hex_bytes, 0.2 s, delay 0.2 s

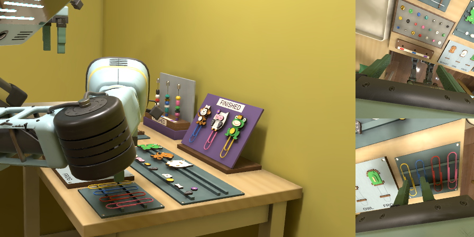R -116 313 912, 0 100 1, 48 1 -88, 26. L -363 82 1339, 0 100 0, 57 0 -82, 110. Base. Camera 346, 1 20 98, 100 -5 0

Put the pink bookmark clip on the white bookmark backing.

7E398A82E800800800C39800800800800800800000800800800
